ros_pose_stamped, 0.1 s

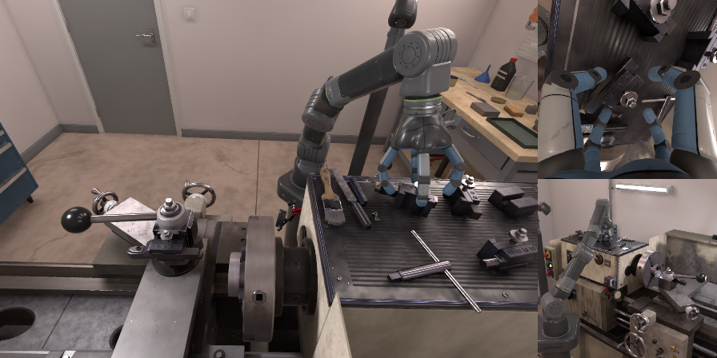R 335 461 282, 8 35 -93, 89 39 22, 83, tips 0 -50 146, 50 0 147, 0 50 147, -50 0 147. Camera 865 540 633, -58 -53 -62, -70 71 5
pose: {position: {x: 0.3347, y: 0.4613, z: 0.2824}, orientation: {x: -0.526, y: -0.831, z: -0.170, w: 0.061}}
gripper: {position: 0.0834}
thumb: {thumb_x: 0.0000, thumb_y: -0.0496, thumb_z: 0.1464}
index: {index_x: 0.0498, index_y: 0.0000, index_z: 0.1467}
middle: {middle_x: 0.0000, middle_y: 0.0498, middle_z: 0.1467}
ring: {ring_x: -0.0497, ring_y: 0.0000, ring_z: 0.1467}

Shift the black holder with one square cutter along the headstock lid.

pose: {position: {x: 0.3348, y: 0.4605, z: 0.2639}, orientation: {x: -0.528, y: -0.831, z: -0.162, w: 0.062}}
gripper: {position: 0.0835}
thumb: {thumb_x: 0.0000, thumb_y: -0.0499, thumb_z: 0.1465}
index: {index_x: 0.0501, index_y: 0.0000, index_z: 0.1467}
middle: {middle_x: 0.0000, middle_y: 0.0501, middle_z: 0.1467}
ring: {ring_x: -0.0501, ring_y: 0.0000, ring_z: 0.1467}
